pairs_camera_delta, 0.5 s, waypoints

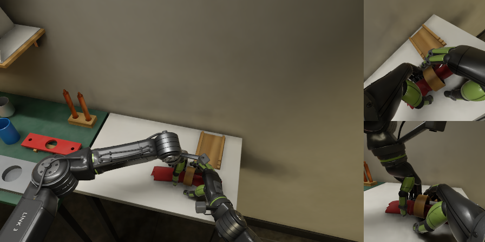R 29 194 867, -62 8 78, 27 -91 31, 81, tips 15 -1 124, 21 95 125, 4 94 126, -13 94 122, -28 94 107. L -12 188 881, -10 85 52, -29 48 -83, 47, tips 15 -15 125, 21 -77 125, 4 -78 125, -12 -77 122, -28 -80 110. Base. Camera 1666, 3 -65 -76

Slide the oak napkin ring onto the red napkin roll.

R: position x=+0 y=+0 z=+0 grip=-1 thumb thumb_x=+1 thumb_y=+0 thumb_z=+0 index index_x=-1 index_y=+0 index_z=+0 middle middle_x=+0 middle_y=+0 middle_z=+0 ring ring_x=+0 ring_y=+0 ring_z=+0 little little_x=+0 little_y=+2 little_z=+0 | L: position x=+0 y=+1 z=+2 rotation rx=-0.1 ry=-0.1 rz=+0.0 grip=+6 thumb thumb_x=+0 thumb_y=+0 thumb_z=+0 index index_x=+0 index_y=-7 index_z=+0 middle middle_x=+1 middle_y=-5 middle_z=+0 ring ring_x=+0 ring_y=-2 ring_z=+0 little little_x=+0 little_y=-1 little_z=+0 | base forward=+0 left=+0 turn_left=+0.0
